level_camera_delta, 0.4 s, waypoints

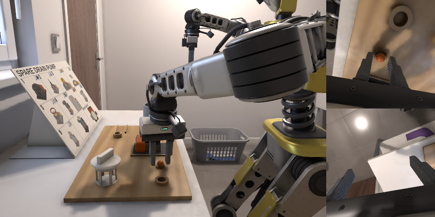R 132 70 1111, 0 100 0, -9 0 -100, 110. L -1 295 571, -3 99 13, -97 0 -23, 30. Base. Camera 1130, 1 26 97, 100 -2 0

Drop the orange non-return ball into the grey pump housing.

L500504500500500500500
